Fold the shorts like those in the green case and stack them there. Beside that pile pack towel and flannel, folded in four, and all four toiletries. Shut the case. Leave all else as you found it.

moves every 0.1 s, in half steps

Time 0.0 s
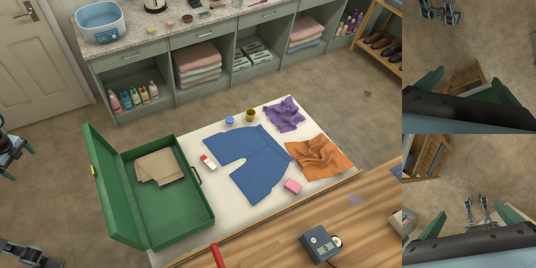C554 R324715292500600500472500404110e280690237 L323731381500600500527501596110e269692433

hold
hold
B499502500
B499505500
B498507499
B498509499
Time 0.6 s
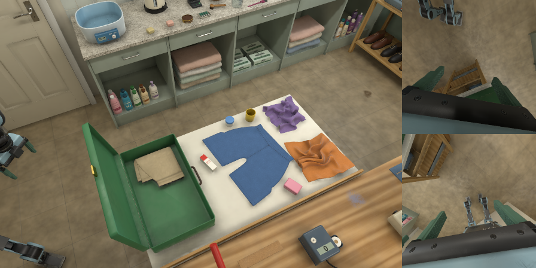C554 R324715294500600500472500404110e280690238 L323731382500600500527500596110e269692435

B497511499
B497512499
B496514498
B495517498
B495519498
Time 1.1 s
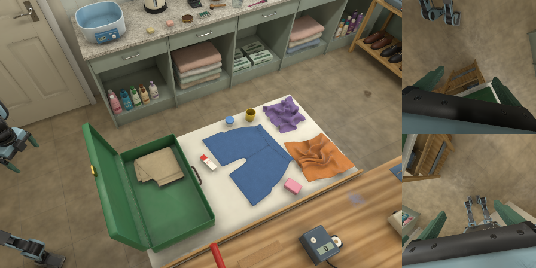C554 R324715302500600500472500404110e280690246 L323731390500600500528500596110e270692442

B495521498
B494522498
B493524497
B493526497
B493528497
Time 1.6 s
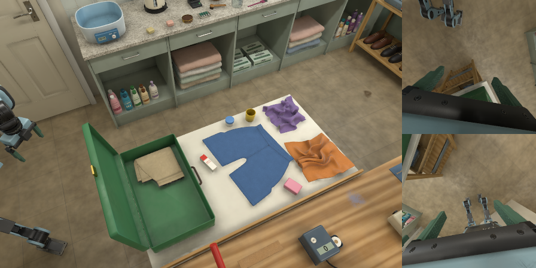C554 R324715313500600500471500404110e279690258 L324731401500600500529500596110e271692455

B492529497
B492531497
B491532497
B491533497
B491534497
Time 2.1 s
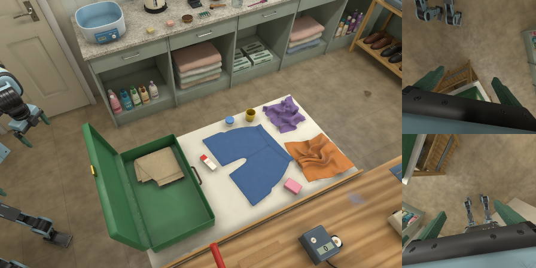C554 R324715331500600500470500405110e279690275 L326731420500600500530500595110e273692472

B491536496
B490537496
B490537496
B490538496
B490539496
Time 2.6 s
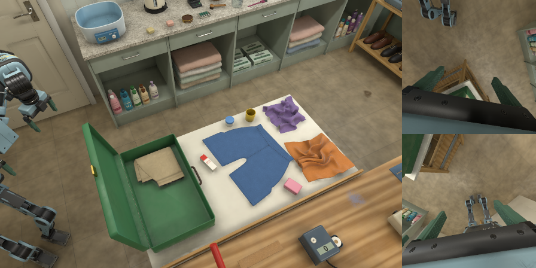C554 R325715350500600500468500405110e279690295 L327731439500600500531500595110e276692492

B489539496
B489540496
B489540496
B489540496
B489540496
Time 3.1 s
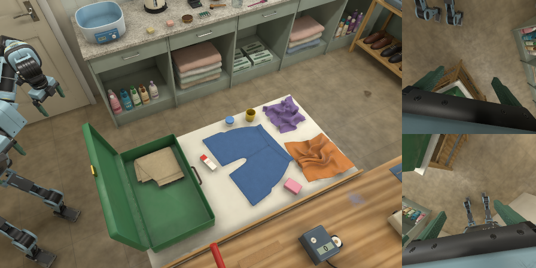C554 R326715370500600500467500406110e279690316 L329731458500600500533500594110e279692513

B490541496
B490541496
B489540496
B489540495
B489540495
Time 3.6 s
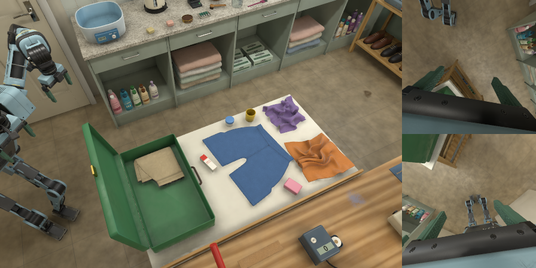C554 R327715393500600500465500406110e279690338 L332731481500600500535500594110e282692535

B490539496
B490538497
B490537496
B490536496
B490535496
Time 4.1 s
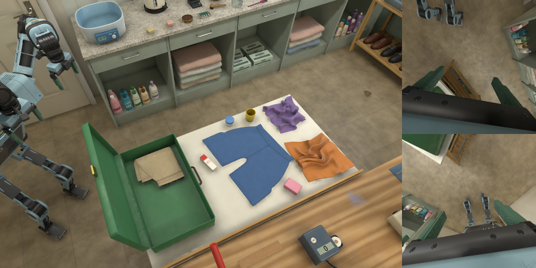C554 R328715412500600500464500407110e280690359 L335731500500600500536501593110e286692556

B491535497
B491534497
B492532497
B492530497
B492529497
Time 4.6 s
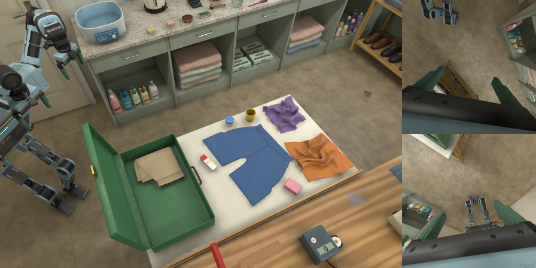C554 R330715429500600500463500407110e281690377 L338731517500600500537501593110e289692573

B492528497
B493526497
B494524497
B494522498
B494520498
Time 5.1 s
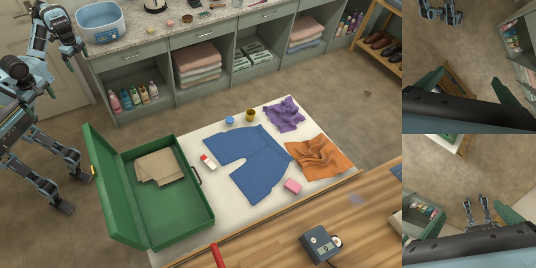C554 R331715442500600500462500408110e281690390 L340731530500600500538501593110e292692587

B495519498
B496517498
B496515499
B497513499
B497511499
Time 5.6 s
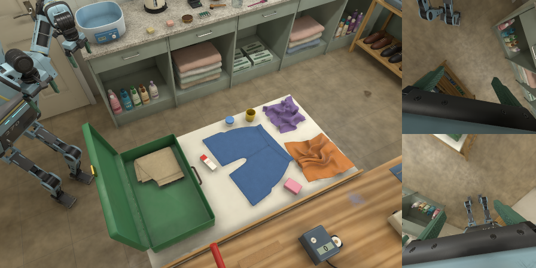C554 R332715450500600500461500408110e282690399 L341731538500600500538501592110e294692596

B498508499
B498506499
B499504499
hold
hold
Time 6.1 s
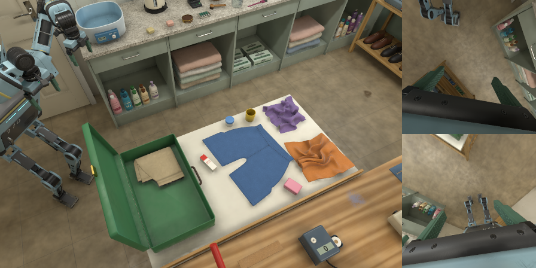C554 R332715452500600500461500408110e282690402 L342731540500600500539501592110e294692599

hold
hold
B502502500
B504505499
B507508499
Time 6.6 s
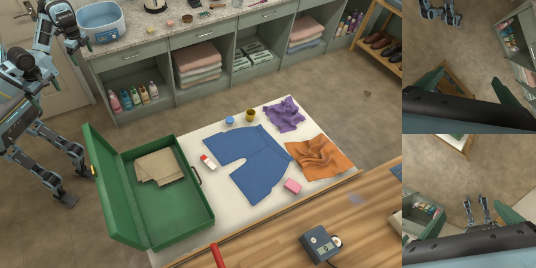C554 R334715452500600500461500408110e283690402 L343731540500600500539500592110e296692599

B510512499
B513515499
B515518498
B518520498
B520523497
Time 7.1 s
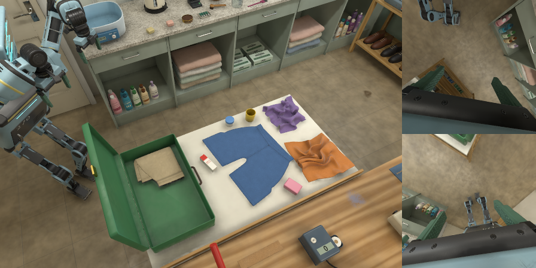C554 R344715457500600500460500408110e293690407 L354731545500600500539500592110e306692604

B523525497
B525528497
B527530497
B528532497
B529534497
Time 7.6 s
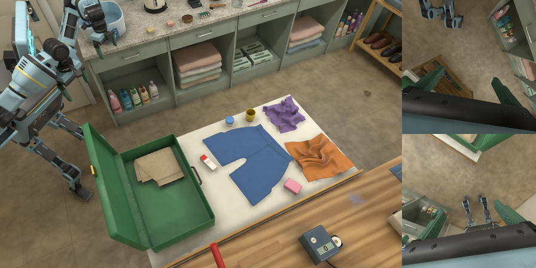C554 R362715464500600500459500409110e310690415 L372731552500600500540500592110e326692612

B531535496
B533536496
B534538496
B534539496
B534539496
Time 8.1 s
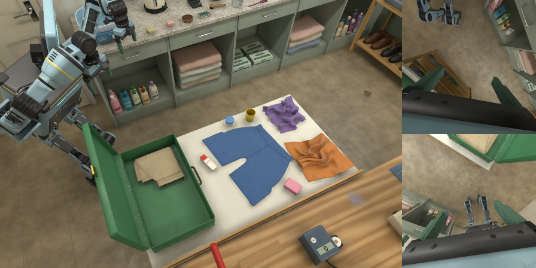C554 R388715475500600500458500409110e334690426 L400731563500600500542500591110e352692622

B534539496
B535539496
B535539496
B534538496
B533537496
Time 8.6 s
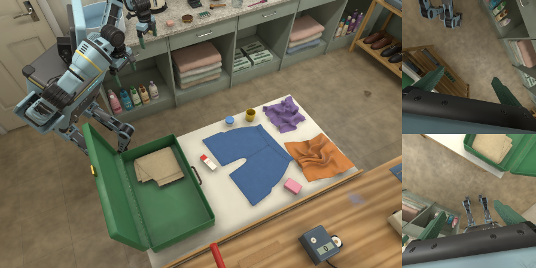C554 R413715485500600500457500410110e358690437 L427731573499600500543501590110e380692632

B532536496
B531535496
B530533496
B528532496
B526530497
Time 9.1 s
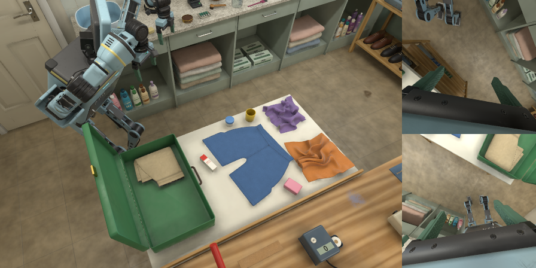C554 R435715493500600500455500411110e380690446 L450731580499600500545501590110e405692641

B524527497
B522525498
B520522498
B517520498
B515517498
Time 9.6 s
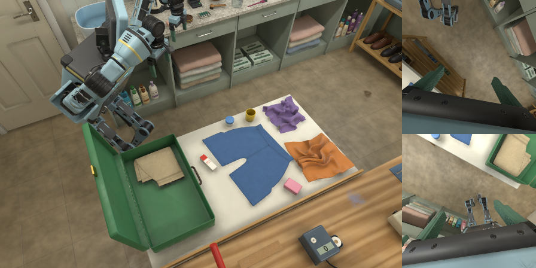C554 R451715499500600500455500411110e395690452 L466731586499600500545501589110e422692647

B512514498
B509510499
B506507499
B504504500
hold
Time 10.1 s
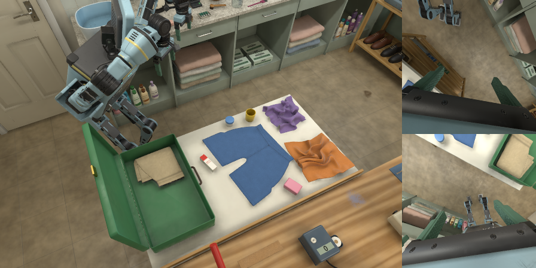C554 R456715501500600500454500411110e401690454 L472731588499600500546501589110e429692649

B501502498
B502505495
B504509493
B506512491
B507514489
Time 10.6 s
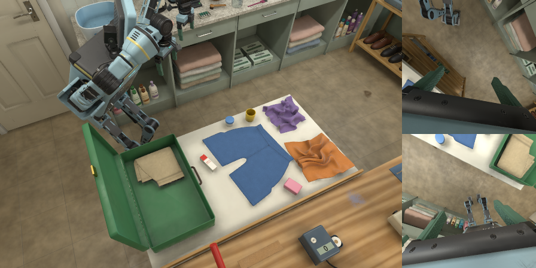C554 R458715501500600500452500412110e403690456 L476731588500600500548500588110e434692650

B508516486
B510519484
B511522482
B513524480
B514526478
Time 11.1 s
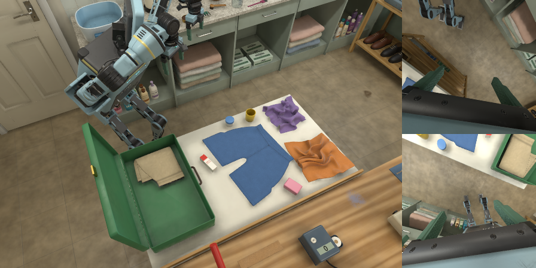C554 R465715502500600500446500416110e407690460 L489731587500600500553500585110e450692652

B515529476
B515531475
B516532473
B517533472
B519535471
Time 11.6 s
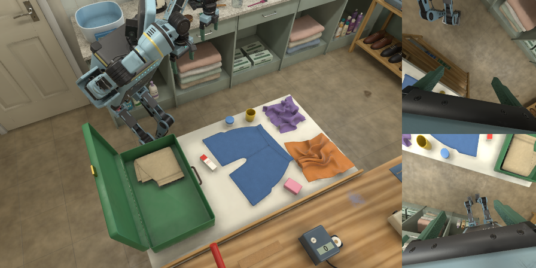C554 R476715502500600500438500421110e414690466 L509731584500600500562500579110e476692653

B519536469
B520537468
B520538468
B520539468
B520539467
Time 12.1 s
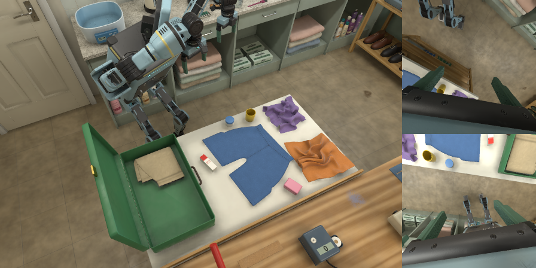C554 R489715500500600500430500429110e424690473 L530731579500600500570500571110e507692651

B520539467
B520539468
B521539468
B520538468
B520537468
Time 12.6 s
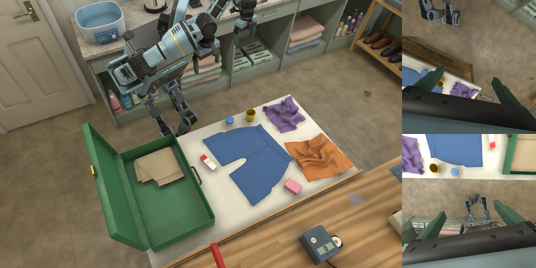C554 R504715497500600500421500439110e434690478 L555731569499600500579501561110e539692644

B519536469
B518535471
B517534472
B517532473
B516531474
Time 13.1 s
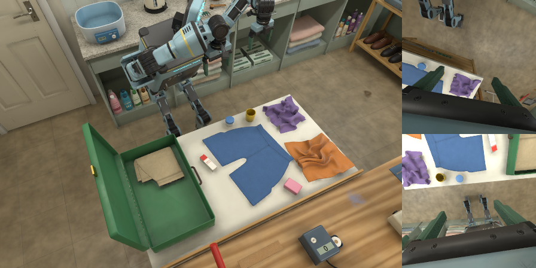C554 R515715493500600500415500448110e444690482 L574731560499600500585501552110e567692635

B515529476
B513526478
B512524480
B511522482
B510519484
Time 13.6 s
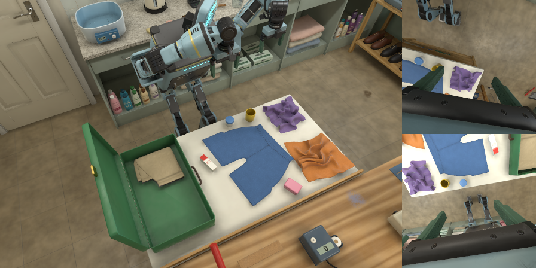C554 R523715490500600500411500455110e452690484 L587731551499600500589501546110e587692627

B509517486
B507514488
B505511491
B504508493
B503506495
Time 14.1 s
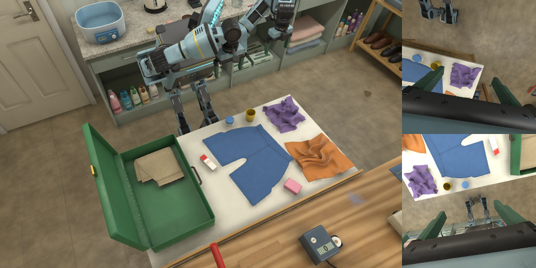C554 R526715488500600500409500458110e455690485 L592731547499600500591501542110e596692622

hold
hold
hold
hold
hold
